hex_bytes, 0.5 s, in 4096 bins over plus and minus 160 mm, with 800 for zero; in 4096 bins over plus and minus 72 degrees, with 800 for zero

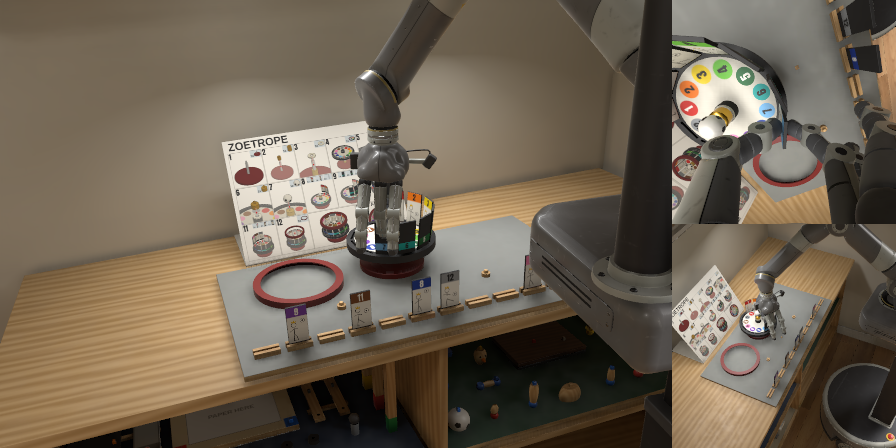R 62 509 1141, -3 100 -4, -22 -4 -97, 2, tips 0 -14 175, 30 94 176, 0 11 178, -30 95 176. Base. Camera 1414, -3 40 92, 100 7 0

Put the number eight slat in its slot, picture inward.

800800800800800800E388007A680380091575D80085F80580090575D800800800
